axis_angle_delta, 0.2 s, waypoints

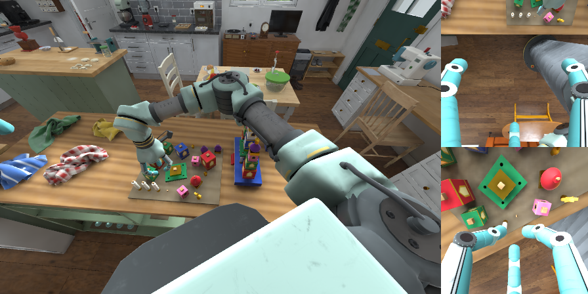R 483 45 172, -1 0 -100, -100 3 1, 28, tips 0 -22 146, 19 11 146, -19 11 146. L 371 261 532, 0 0 -100, 0 -100 0, 142, tips 0 82 147, 71 -41 147, -71 -41 147. Base. Head -26 49. Camera 97 -32 670, 58 -29 -76, -44 -90 0

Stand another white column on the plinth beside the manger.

right position: 0.4 3.8 -3.3; rotation: 0.08 -0.29 0.95 2.1; gripper: 2.8; thumb: 0.0 -0.1 0.0; index: 0.0 0.0 0.0; middle: 0.0 0.0 0.0
left position: 0.0 -0.1 0.0
base: 0.0 0.0 0.0
head: 0.1 0.0
